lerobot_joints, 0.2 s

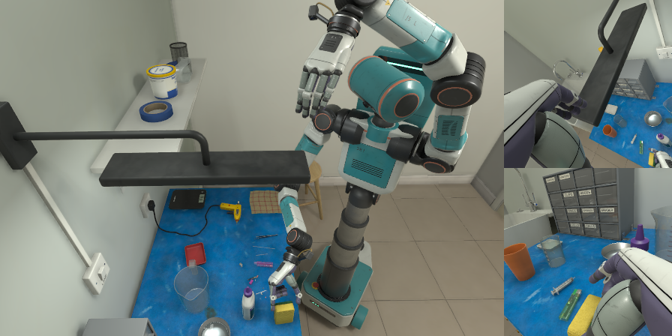R joints 15 20 -40 100 -16 -49 107, 554 -40 113, 47 58 -67, 81 -59 6, 49, tips 15 1 122, 15 94 121, 6 36 87, -9 31 78, -19 32 70. L joints 153 -2 -100 49 115 -98 50, 444 -81 811, 0 0 -100, -100 0 0, 93, tips 15 10 122, 21 -103 119, 4 -105 123, -13 -106 119, -28 -102 98. Torso joints 490. Camera 1004 165 1108, -62 -46 -63, -59 81 -1
{"right_j1.pos": 14.8, "right_j2.pos": 20.5, "right_j3.pos": -40.1, "right_j4.pos": 100.2, "right_j5.pos": -15.9, "right_j6.pos": -49.2, "right_j7.pos": 106.6, "right_grip.pos": 52, "right_thumb_x.pos": 15.3, "right_thumb_y.pos": 1.2, "right_thumb_z.pos": 122.0, "right_index_x.pos": 15.3, "right_index_y.pos": 93.6, "right_index_z.pos": 121.1, "right_middle_x.pos": 6.0, "right_middle_y.pos": 36.3, "right_middle_z.pos": 87.0, "right_ring_x.pos": -9.0, "right_ring_y.pos": 31.0, "right_ring_z.pos": 78.4, "right_little_x.pos": -18.7, "right_little_y.pos": 32.4, "right_little_z.pos": 70.5, "left_j1.pos": 152.6, "left_j2.pos": -1.6, "left_j3.pos": -99.8, "left_j4.pos": 49.0, "left_j5.pos": 115.0, "left_j6.pos": -98.1, "left_j7.pos": 50.4, "left_grip.pos": 100, "left_thumb_x.pos": 15.0, "left_thumb_y.pos": 9.7, "left_thumb_z.pos": 122.0, "left_index_x.pos": 21.2, "left_index_y.pos": -103.4, "left_index_z.pos": 119.1, "left_middle_x.pos": 4.0, "left_middle_y.pos": -104.9, "left_middle_z.pos": 122.9, "left_ring_x.pos": -12.5, "left_ring_y.pos": -105.6, "left_ring_z.pos": 119.4, "left_little_x.pos": -28.4, "left_little_y.pos": -101.5, "left_little_z.pos": 98.4, "t1.pos": 490.1}

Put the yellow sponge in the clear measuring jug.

{"right_j1.pos": 19.6, "right_j2.pos": 25.9, "right_j3.pos": -44.8, "right_j4.pos": 101.2, "right_j5.pos": -7.3, "right_j6.pos": -47.6, "right_j7.pos": 97.5, "right_grip.pos": 52, "right_thumb_x.pos": 15.4, "right_thumb_y.pos": 1.2, "right_thumb_z.pos": 122.0, "right_index_x.pos": 15.3, "right_index_y.pos": 95.7, "right_index_z.pos": 120.6, "right_middle_x.pos": 6.0, "right_middle_y.pos": 36.4, "right_middle_z.pos": 87.1, "right_ring_x.pos": -9.2, "right_ring_y.pos": 31.0, "right_ring_z.pos": 78.1, "right_little_x.pos": -17.9, "right_little_y.pos": 32.2, "right_little_z.pos": 70.1, "left_j1.pos": 152.6, "left_j2.pos": -1.6, "left_j3.pos": -99.8, "left_j4.pos": 49.1, "left_j5.pos": 115.0, "left_j6.pos": -98.1, "left_j7.pos": 50.4, "left_grip.pos": 100, "left_thumb_x.pos": 15.0, "left_thumb_y.pos": 9.7, "left_thumb_z.pos": 122.0, "left_index_x.pos": 21.2, "left_index_y.pos": -103.4, "left_index_z.pos": 119.1, "left_middle_x.pos": 4.0, "left_middle_y.pos": -104.9, "left_middle_z.pos": 122.9, "left_ring_x.pos": -12.5, "left_ring_y.pos": -105.6, "left_ring_z.pos": 119.4, "left_little_x.pos": -28.4, "left_little_y.pos": -101.5, "left_little_z.pos": 98.4, "t1.pos": 490.1}
